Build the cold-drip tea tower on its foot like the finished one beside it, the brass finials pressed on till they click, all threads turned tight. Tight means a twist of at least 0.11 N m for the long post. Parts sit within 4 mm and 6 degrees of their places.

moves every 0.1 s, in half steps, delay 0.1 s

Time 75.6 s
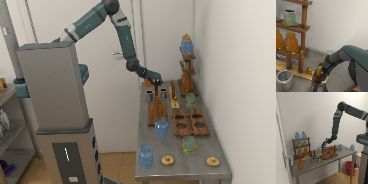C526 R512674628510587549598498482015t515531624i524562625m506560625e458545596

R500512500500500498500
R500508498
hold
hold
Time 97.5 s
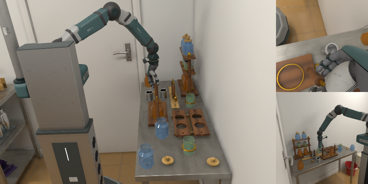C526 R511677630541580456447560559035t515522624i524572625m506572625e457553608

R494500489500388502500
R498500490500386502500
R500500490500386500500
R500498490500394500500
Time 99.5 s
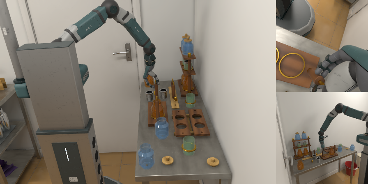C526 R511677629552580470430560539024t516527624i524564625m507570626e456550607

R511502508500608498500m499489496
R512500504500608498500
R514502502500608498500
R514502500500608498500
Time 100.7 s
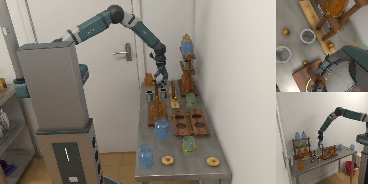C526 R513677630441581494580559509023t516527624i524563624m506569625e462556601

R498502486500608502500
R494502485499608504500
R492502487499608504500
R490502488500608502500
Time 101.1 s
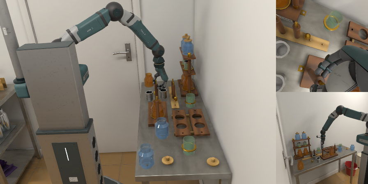C526 R513677629451580534566560455023t516527624i524563624m506569625e462553598

R487500490500608502500
R485502492499608504500
R485502496499606504500t502513497i499498500
R484502498499606504500
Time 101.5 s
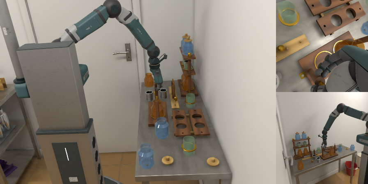C526 R513676629497580560506560421022t514528623i524560624m507569625e459548598

R482504501499608504500
R483504503500600502500
R487504504500562502500
R491504505500522500500
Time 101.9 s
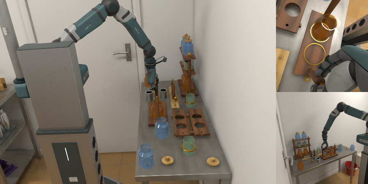C526 R512676628534580549454560434021t515528623i523561624m507569625e457546600

R495504503500504500500
hold
R495504503
Rt501509498m500492498
R495504503500496498500t500503500i500499500m500497500
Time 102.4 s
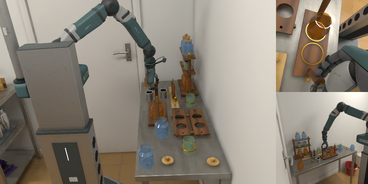C526 R512676628535580548453560435021t516528624i523561624m507569625e457546601

R497504504500490498500t500499500i500501500m500501500
R500504502500460500500t499497500i500503500m500504500
R504504501500428500500i500503500
R506504499500414498500m500501500
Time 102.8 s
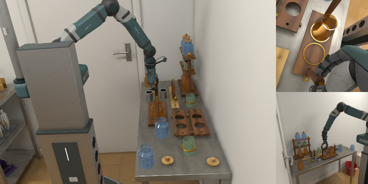C526 R512677629520580556472560425028t516525624i524564625m507572625e457547600

R508502499500410498500m500499500
R508500501501408496500i499500500
R508500501501412492500
R506500501504416476500
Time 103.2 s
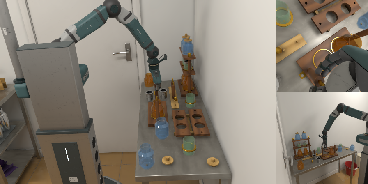C526 R512677629486580559520560423029t516524624i524566625m507571625e459548598

R504500503506420460500
R501498504503420458500
R501498504494418461500
R501500506487418466500i501504500
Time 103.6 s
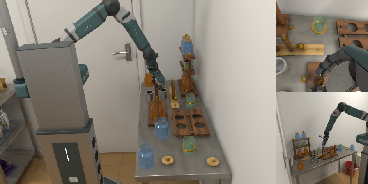C526 R513677629474584547574549454029t515524624i523565625m507571625e458546596

R499500508483418469500t500499500i501505500
R497498508478418470500
R495498507476420470500
R495500507475420468500i500501500
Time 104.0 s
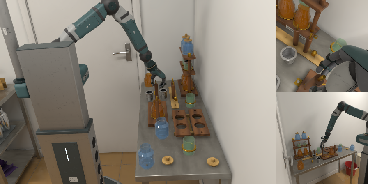C526 R513677629477596514597522510032t515524624i524570625m507571625e457544597

R491502507473422463500t500499500
R489502506472424457500i500501500
R489502504475432456500
R491502503484460471500
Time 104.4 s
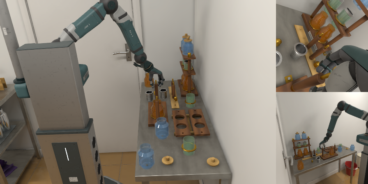C526 R512678629507599488581501559033t515523624i524571625m507571625e455544600

hold
R500500500498498500500
hold
hold
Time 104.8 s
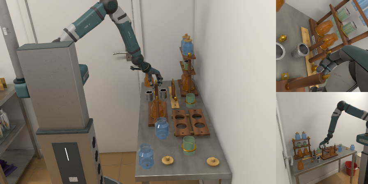C526 R512678629512598486577500564033t515523624i524571625m507571625e455544600

Rt500504500i500496500m500496500
hold
Rm500496500
Rt500503500i500496500m500496500
Rm500496500
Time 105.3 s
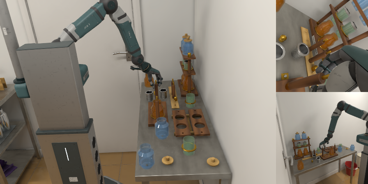C526 R512678629512598486577500564025t515527624i524567625m507567625e455544600

Rt500503500i500496500m500496500
Ri500496500m500495500
Rt500503500i500501500m500495500
Rt500503500m499500500
hold
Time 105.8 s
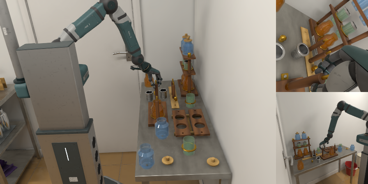C526 R512678629512598486577500564018t515531624i524565625m506562626e455544600

Rt500504499i499497499m500496498
Rt501515495i498490498m500489496
Rt502520493i498488497m499487495
hold
R498500500502502500500
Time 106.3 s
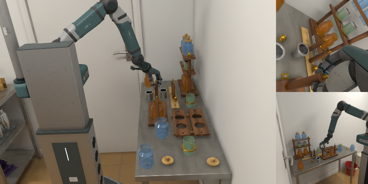C526 R512678629512598486577500564013t515533624i523563625m506559625e455544600

R500500500509514505500t502519493
R502500500516528513500t502521492i499489496
R502500498520534515500t503524491i498488496m500488495
R503500496520534513500t505527489i498487496m500487494
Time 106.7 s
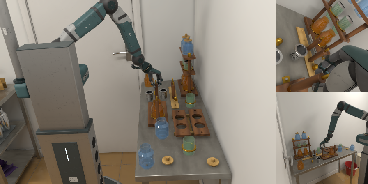C526 R512678629503600495586500550012t513533623i524562625m505559625e456544599

R501500496521534509500t506528488i498487495m500486493
R501500496523534510500t507528488
R501500496523534508500t508528488i497487495
R499500496523534506500
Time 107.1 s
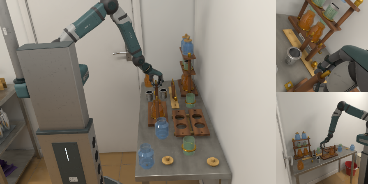C526 R512678629497600509595500530011t511534623i525561625m506559625e456544598

R498502498525534506500
R498502498525534506500t511527489m500485493
R496502497526532504500
R496504497528532500500t513527489i498486495
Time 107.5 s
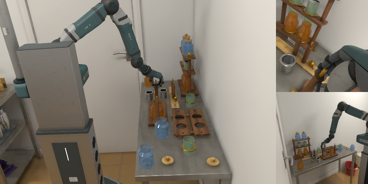C526 R512678628499596530600500503011t509535623i524561625m507560625e457545597

R496504499529530498500t514526489m498484492
R496504501529528498500
R498504502518518499500
R499502504t515525489i496484494m499483491
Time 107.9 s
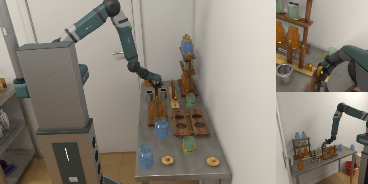C526 R512678628507589546599500485009t509536622i525562625m506559625e459547597

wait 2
Rt508513496i498491497m500492496
R501500506t499500500i501500500m501500500
R501498506t500498500i501502500m500502500
R501492506t501496500i501504500m500504500
R501468506t503489501i500510500m500512500
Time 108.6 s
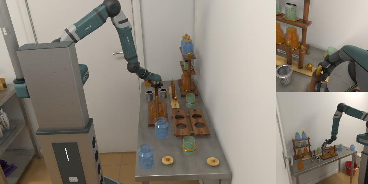C526 R511678628507589546599500484012t508535622i525564626m506560626e459547597

R499442504t506474501i499521500m500526499
R498436512500496500500t506472501m500524499
R498448528498492500500t504483501m501513500
R494476564492480499500t502495500
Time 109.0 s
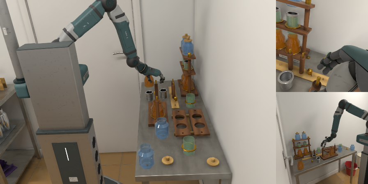C526 R511668629507588546599500485056t513512624i524582626m505584625e454539596

R491500598486468498500
R490516618482460497500t500501500m500499500
R489522624481456495500
R487524623479454493500
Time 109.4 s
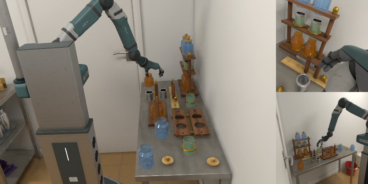C526 R510666647499592538600498507064t515507624i524586625m506587626e450540603

R486526625479454493500
R486528627479454491500
R485528625479454491500
R485528625479454489500
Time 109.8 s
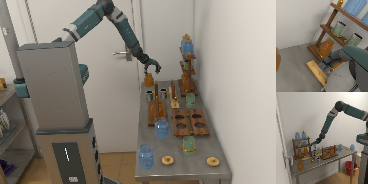C526 R507673677494598519589497545064t515507624i524586625m506586625e448552619

R485528623481456489500
R483530621485460490500
R484532615487466492500
R488532591491474495500
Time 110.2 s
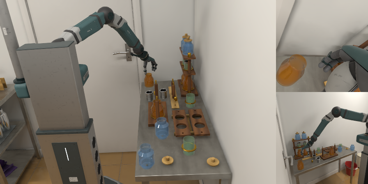C526 R503680702497600504571499571064t515507624i524586625m506586625e445568631

R492528564495484495500
R495516534
R496506512500498498500
hold
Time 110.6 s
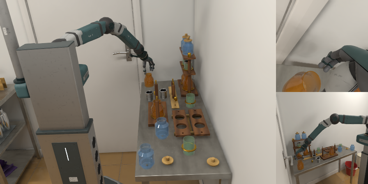C526 R502684713499600500563501578064t515507624i524586625m506586625e444577634

R500500500
R502502500
R502518498
R502536498
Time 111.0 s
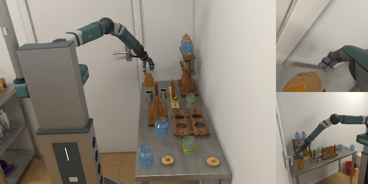C526 R502685714500600500563500578064t515507624i524586625m506586625e444579634

R502536498
R500526498502500498500
R500512498
R500504500500500500500
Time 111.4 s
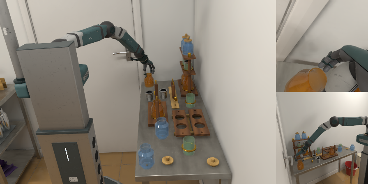C526 R502692713500600501563499578064t515507624i524586625m506586625e444583635

hold
hold
Rt500506500i500495500m500495500
hold
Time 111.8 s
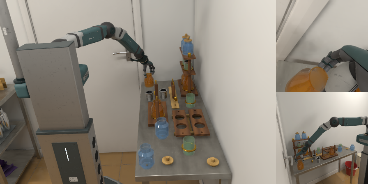C526 R502692713500600500563500578062t515508624i524585625m506585625e444584635

Rt500506500i500495500m500495500
Rt500505500i500495500m500495500
Rt500504500i500495500m500495500
Rt500504500i500495500m500495500
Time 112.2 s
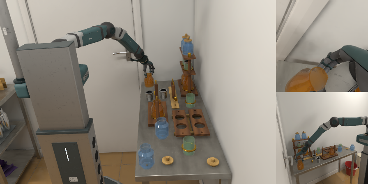C526 R502692713500600500563500578048t515515624i524578626m506578625e444584635

Rt500499500i500499500m500495500
Rm500495500
Rt500503500i500498500m500499500
Rt501510499i499495499m500498499
Rt501516498i499493499m500496498
Rm500495498
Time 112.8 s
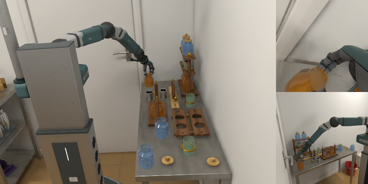C526 R502692713500600500563500578046t515515624i524576625m506575625e444584635

R500496498t501514498i500492499m500494498
R497480491
R495462477500502500500
R491450444500506500500m500494499
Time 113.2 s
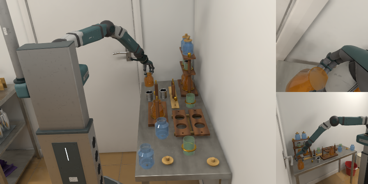C526 R502688711500600500563500577044t515516624i525576625m506575625e444578634

R486446409500508500500
R481450388500510500500
R478456379500512500500
R479460377498512502500
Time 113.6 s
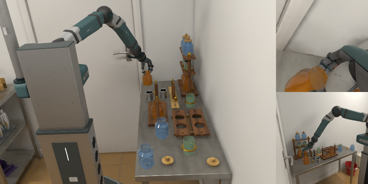C526 R498677689501600502569498573044t515516624i525576625m506575625e444555625

R483462376498512502500
R483470374498514502500
R484480372498516502500
R488488371500518502500
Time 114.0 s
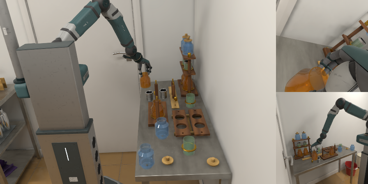C526 R494671662501600501576499565044t515516624i525576625m506575625e443540614

R490494369500520502500
R490498367498522502500
R496502368498524500500
R514508373500526500500
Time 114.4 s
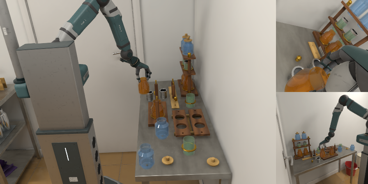C526 R492670634501600501586499551044t515516624i525576625m506575625e446534602

R535518380498528502500
R563534405498526502500
R583544432500522500500
R577548459500514500500
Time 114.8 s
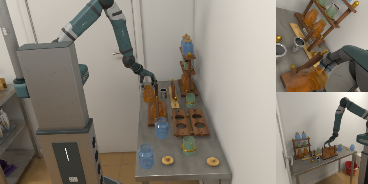C526 R503677615500600501594500534044t515516624i525576625m506574625e455539593

R560542479498508500500
R534524491
hold
hold
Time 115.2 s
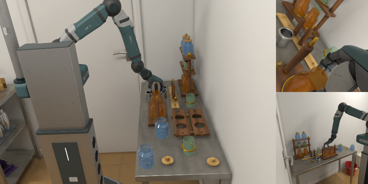C526 R511683613500600500595500531044t515516624i525576625m506574625e460546591

R500498498
hold
hold
R500508500502502500500
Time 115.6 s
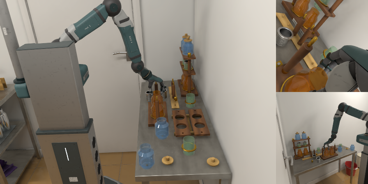C526 R512682612500600500595500531044t515516624i525576625m506574625e460546591

R500516498502504500500t502514498i498492499
R500518498
R500514500
hold
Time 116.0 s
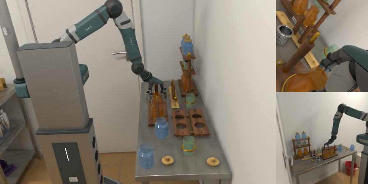C526 R512686612500600501596500530044t515516624i524576626m506574625e461548591

R500502500
hold
R500500500
Rt501511499i499494499m500496499
Rt500504500i500498500m500499500
Rt500499500i500501500m500501500
R500498500t500497500i500503500m500503500
R500494500t500495500i500505500m500505500
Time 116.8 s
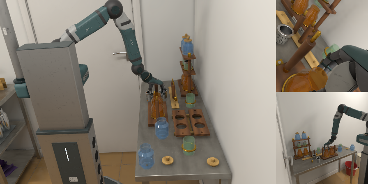C526 R512686612500600501596500530048t515514624i524578626m506576625e462549592

R502478498t500484500i500516500m500518500
R508462489500504500500t500482500i500519500m500521500
R530460466500510500500t500487500
R551468443500514500500
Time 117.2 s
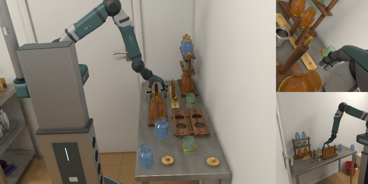C526 R515680609500600501596500526086t515496625i524597626m506597626e460544589

R568482426498518500500
R574494414498518500500
R571510410498518500500
R563526409498518500500
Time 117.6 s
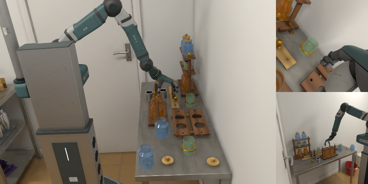C526 R528678594500600501599500515088t515495625i524598626m506598625e462545581

R551548409498516498500
R536564411498516498500
R527572415498514500500
R520572422498514500500
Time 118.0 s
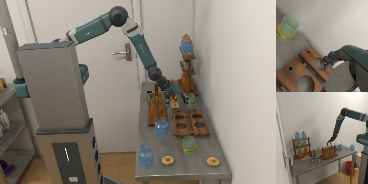C526 R539691573500600500600500502088t515495625i524598626m506598625e470559569

R514562437500510500500
R509548457498508498500
R506526477
R501508492
